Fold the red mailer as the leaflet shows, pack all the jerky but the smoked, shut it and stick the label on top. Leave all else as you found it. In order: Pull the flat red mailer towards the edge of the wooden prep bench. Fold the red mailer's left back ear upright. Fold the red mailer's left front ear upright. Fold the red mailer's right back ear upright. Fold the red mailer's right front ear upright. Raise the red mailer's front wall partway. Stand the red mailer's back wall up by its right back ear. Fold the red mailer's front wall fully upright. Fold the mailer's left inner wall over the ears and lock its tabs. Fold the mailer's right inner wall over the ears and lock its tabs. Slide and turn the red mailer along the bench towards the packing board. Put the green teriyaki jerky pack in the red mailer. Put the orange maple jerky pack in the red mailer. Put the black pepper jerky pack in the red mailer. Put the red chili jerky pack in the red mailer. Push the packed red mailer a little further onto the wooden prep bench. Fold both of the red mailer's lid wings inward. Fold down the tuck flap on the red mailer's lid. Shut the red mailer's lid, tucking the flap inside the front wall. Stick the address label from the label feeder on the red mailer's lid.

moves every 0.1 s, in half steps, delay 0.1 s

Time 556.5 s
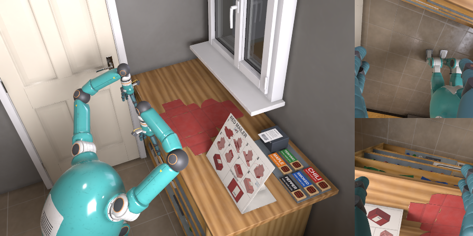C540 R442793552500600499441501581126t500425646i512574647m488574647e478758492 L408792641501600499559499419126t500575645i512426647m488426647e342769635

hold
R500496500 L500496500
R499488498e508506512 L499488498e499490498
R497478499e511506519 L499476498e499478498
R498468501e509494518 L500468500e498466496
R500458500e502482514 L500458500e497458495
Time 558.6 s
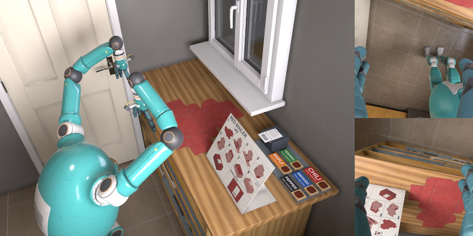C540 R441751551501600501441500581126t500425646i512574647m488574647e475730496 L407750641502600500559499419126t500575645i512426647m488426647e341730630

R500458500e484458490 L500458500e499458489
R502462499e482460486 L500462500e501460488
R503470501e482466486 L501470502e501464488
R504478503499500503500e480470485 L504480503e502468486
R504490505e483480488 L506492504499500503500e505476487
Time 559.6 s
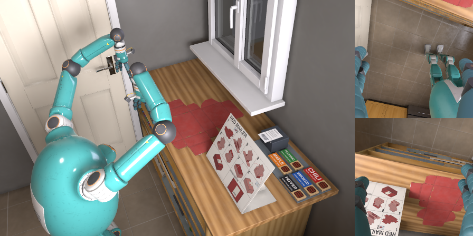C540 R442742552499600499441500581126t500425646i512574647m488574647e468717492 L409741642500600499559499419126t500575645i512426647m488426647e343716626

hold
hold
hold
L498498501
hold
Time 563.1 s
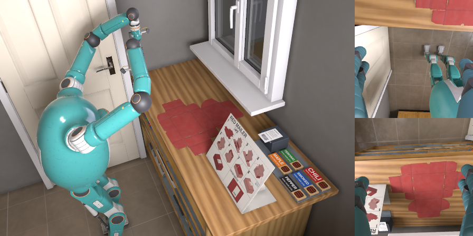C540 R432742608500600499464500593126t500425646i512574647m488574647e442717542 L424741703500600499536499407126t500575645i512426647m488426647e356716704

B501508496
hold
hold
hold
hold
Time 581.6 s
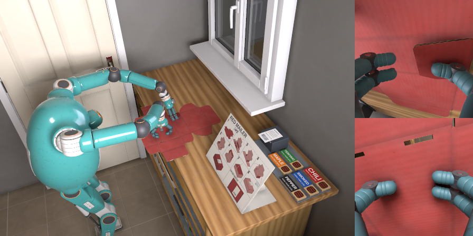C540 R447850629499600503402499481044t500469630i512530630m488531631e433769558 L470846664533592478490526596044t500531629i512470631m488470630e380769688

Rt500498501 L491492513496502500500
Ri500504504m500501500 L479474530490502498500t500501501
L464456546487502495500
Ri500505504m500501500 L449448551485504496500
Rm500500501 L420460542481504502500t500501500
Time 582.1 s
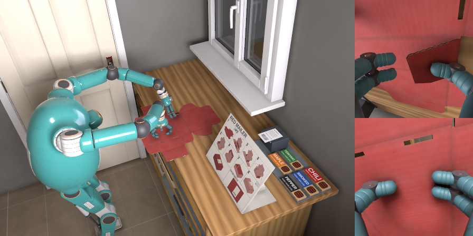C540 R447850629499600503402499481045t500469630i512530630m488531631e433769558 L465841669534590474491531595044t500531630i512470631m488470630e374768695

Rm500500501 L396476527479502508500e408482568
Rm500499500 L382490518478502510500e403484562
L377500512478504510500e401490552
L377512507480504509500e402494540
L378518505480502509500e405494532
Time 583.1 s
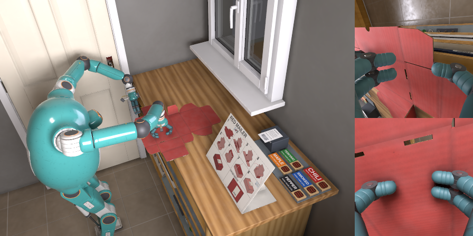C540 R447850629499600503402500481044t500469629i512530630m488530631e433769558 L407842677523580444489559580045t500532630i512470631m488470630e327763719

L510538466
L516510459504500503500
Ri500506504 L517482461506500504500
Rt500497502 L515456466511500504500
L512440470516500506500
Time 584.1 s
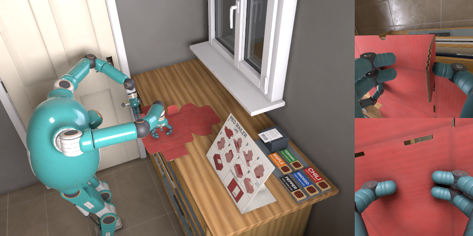C540 R447850629499600503402499481044t500469630i512530630m488530631e432769558 L413837656515590459485543589046t500533630i512470631m488470630e343758715

L522538449513500505500
L516546464511498504500
L509542478508498503500t500499500
L505526491504500503500
Ri500508504 L503508501
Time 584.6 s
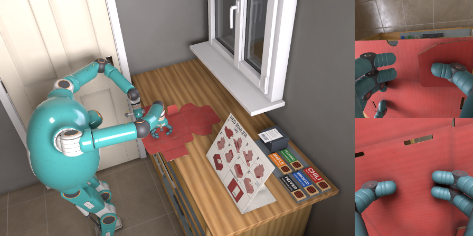C540 R447850629499600503402499481044t500469630i512530631m488530631e432769558 L417847644512595471483531594044t500531629i512470631m488470630e358763708

L502486513497500499500
L501468526494500496500
L503450539492506497500t500501501e466468521
R499514498 L508442545494514496500e470466516
R501496493504508500500 L526456536504538494500e502478499
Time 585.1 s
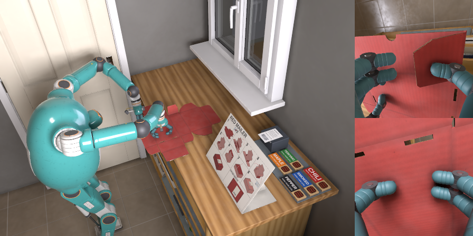C540 R447850629499600503402500481044t500469629i512530631m488530631e433769558 L417841649512594468485534593043t500530629i512470631m488470630e354760710

R505474487512516501500e519476460 L541480525516562492500
R526452476522530505500t500499500 L552492515525576492500
R553442466533544509500t500502499i500497498 L553498514529582491500
R578458459543558515500t500502498i500494496 L551514514529584491500
R596476454550564521500i500494497 L546530513527582492500
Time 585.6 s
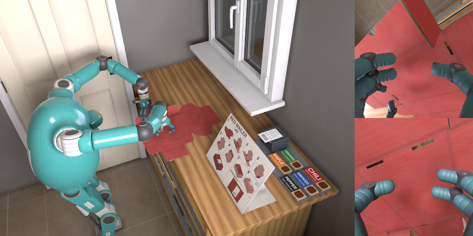C540 R453840625498598519400498503050t500467631i512537634m488530631e438764544 L428834656503597478541519589044t500531630i512470631m488470630e363757705

R606486452552566522500i500496498 L541540512523574493500e546512462
R605488455552566522500 L533542509519560493500e536512468
R589506464547560520500 L520550504513536494500e521522479
R570526475539548517500 L507556501505514497500e511528486
R543546488527532514500 L500546500
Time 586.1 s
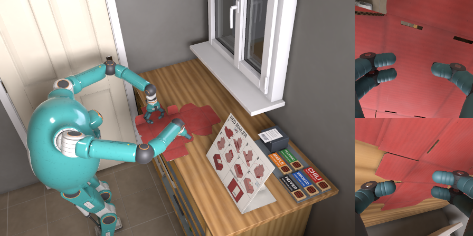C540 R480836614506579561421466552045t500468629i512531631m488530631e438774517 L438844659501600496585501552044t500531630i512470631m488470630e374762696

R521546499515516508500 L501526502
R505530502506506504500
R501514502 L498512501500500500500t500501500
hold
hold
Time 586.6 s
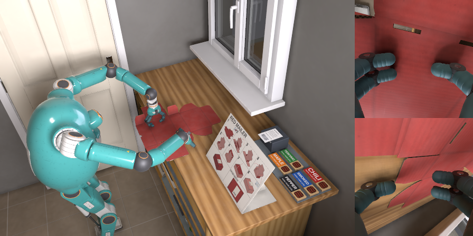C540 R486844613511571570433453558045t500468629i512531631m488530631e435784516 L438850659501600497586500551044t500531629i512469630m488470630e375765694

Lt500501501m500499501
Li500500502
hold
R501500502
Li500500503
Lt500502502m500498502
hold
Li500500503
R503502501 L498512501502500495500
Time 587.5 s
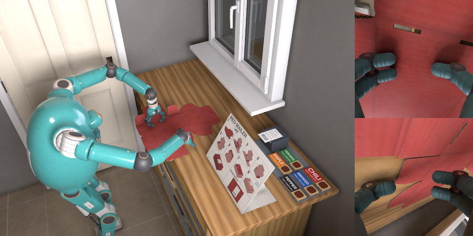C540 R486844613511571570433453558045t500468629i512531631m488530631e435784516 L438850659501600497586501551044t500531629i512470630m488470631e375765694

L496514500506502484500
L496514500509502476500m500497501
L495514498508500474500i500500503
R499500512 L496514500506500480500
R493500528e504492518
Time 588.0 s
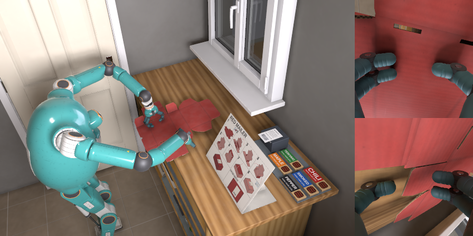C540 R486844614511571570433453558045t500468629i512531631m488530631e435784517 L437849659518598503585483550045t500532630i512470630m488470631e372763698

R488494539500502500500e507486523
R484486541497502499500e509480523 Li500498503
R483472539492504502500
R486456536483506506500
R487458542474508510500 L501516502496500511500t500500501i500497503
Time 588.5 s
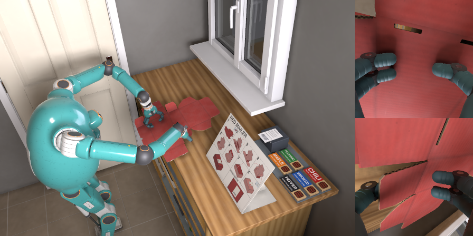C540 R482840623512574566435455562046t500468629i512531631m488530631e437779522 L437849659520598504585480549045t500532629i512470630m488469631e371763699

R490478558469510515500t500501500 L504518505489500532500
R489498570471508514500t500502500 L504518503486500536500i500497503
R485510571476506509500 L501516502492500520500
R482522564481504502500 L498516501496500506500t500501502
R482534555486504498500t500502500
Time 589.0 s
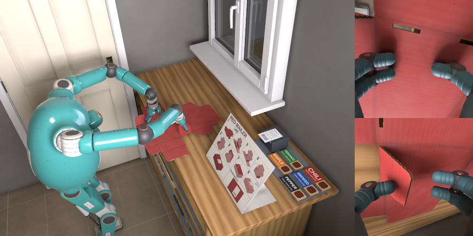C540 R478837639508589545444466576045t500468630i512531631m488530631e436770547 L438850659501600497586500550045t500531629i512469631m488468631e375764695

R485542543488504497500 Lm500501500
R490542531489502496500
R496532520
Lm500501500
R505498491
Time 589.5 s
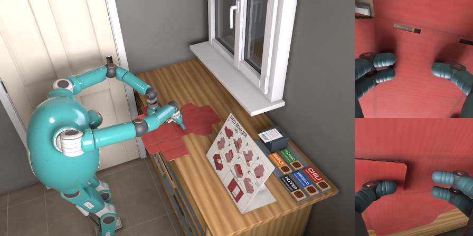C540 R475846647511592537445474579044t500470629i512531631m488530631e428774565 L438850659501600497586501550045t500531630i512470630m488468631e375765694

R506482475505500502500e530480450 Lm500502500
R505464455511498504500 Lt500502501
R500450436514496507500t500499500
R483454422514496511500
R454468413513496518500t500499500
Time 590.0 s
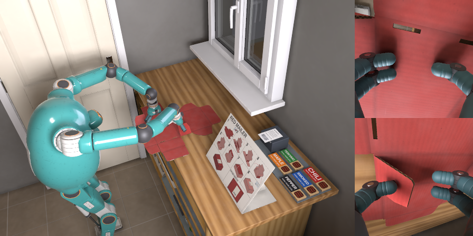C540 R475837636507589545444466576044t500469630i512531631m488530631e436769549 L438850659501600497586501550045t500531630i512470630m488470631e375765694

R430484409510496522500e512488372
R419496410509498523500e501492377 Li500497503
R416508412508498521500e491502387
R413518415509496520500e482510393
R412520418509496520500e475510401
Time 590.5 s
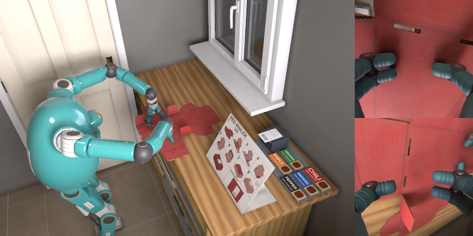C540 R454835611491584553450450571044t500469629i512531631m488530631e438767515 L438850659501600497586501550045t500531630i512470630m488470631e375765694

R410526419508498521500e471512407
R427538435506498517500
R456564459503498512500
R478568491
R483554521
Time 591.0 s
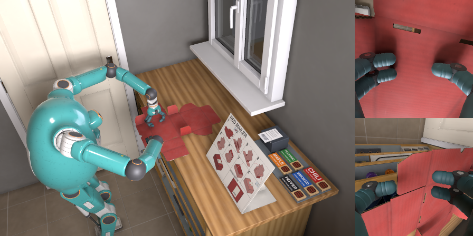C540 R435846595479579558457440567044t500469629i512531631m488530631e432772494 L438850659501600497586501550045t500532629i512470630m488470631e375765694

R486524540
R486496544497500499500 Lm500499500
R488468539492500497500e519470540
R489444532484500494500
R489438536481500493500 Li500497504
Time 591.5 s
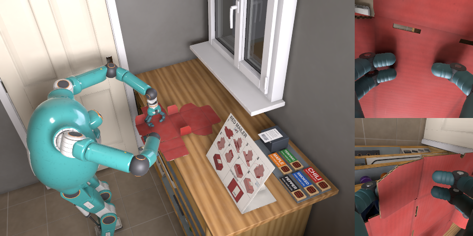C540 R431846604480582554456443569045t500468630i512531631m488530631e434774502 L438850659501600497586501550045t500531630i512469630m488470631e375765694

R482450551479500492500
R477468564479500492500
R476490571480500494500
R476514567482500495500
R479532559486500493500t500502499 Li500496504
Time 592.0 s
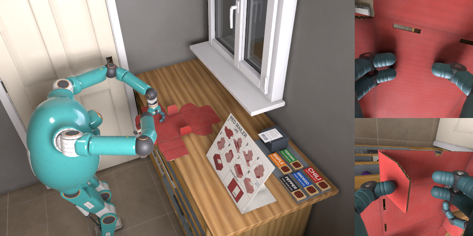C540 R426837619486592538453460579046t500468630i512531631m488530631e439764523 L438850659501600497587501550045t500532630i512470630m488469631e375765694

R484542545488500494500e493512574
R490546531489500496500e493514554
R497536517e494514534
R499520507
R501494493503500501500
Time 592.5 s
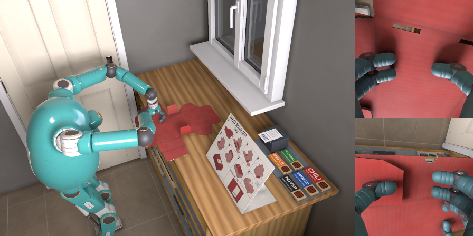C540 R422847627489595529451469582044t500469629i512531631m488530631e438767540 L438850659501600497587500550045t500531629i512469631m488469631e375765694

R500474476505500502500t500500501 Lt500503502
R493458461507496497500 L497512499
R478450453506488488500t500499501 L498506501i500497503
R454460455497474470500 L499498503
R432484464488458446500 L504488503t500502502
